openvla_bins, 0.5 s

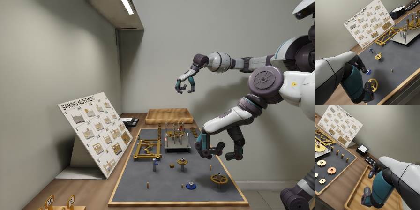R 191 -79 1322, 3 99 17, -100 4 -6, 19, tips 24 31 133, 25 86 135, 9 54 93. L 183 165 572, 3 99 16, 98 0 -19, 20, tips 24 -30 133, 25 -87 135, 9 -54 93. Base. Camera 357, -3 -99 -16

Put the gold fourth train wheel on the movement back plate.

128 128 128 128 128 128 41 128 128 128 128 128 128 128 128 128 130 149 125 128 128 128 44 128 128 128 128 128 128 128 128 128 128 128 128
